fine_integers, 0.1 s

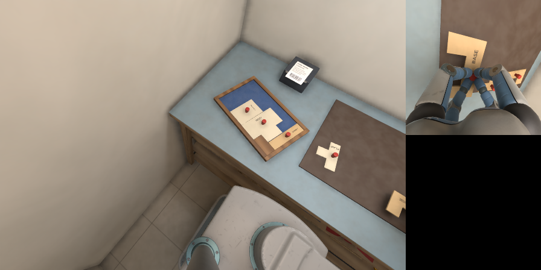R 443 -340 69, 33 7 -94, 79 -57 24, 11, tips 0 -16 156, 15 0 157, 0 14 156, -15 0 157. Base. Camera -10 199 728, 35 25 -90, 58 -81 0
44301,-34030,6913,26490,14108,5061,1149,0,-1633,15630,1518,0,15704,0,1416,15628,-1514,0,15673,0,0,0

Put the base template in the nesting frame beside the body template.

44411,-33345,7233,26512,14054,4995,3,0,348,14412,-1607,0,13623,0,-1348,13648,1502,0,13613,8,1,4
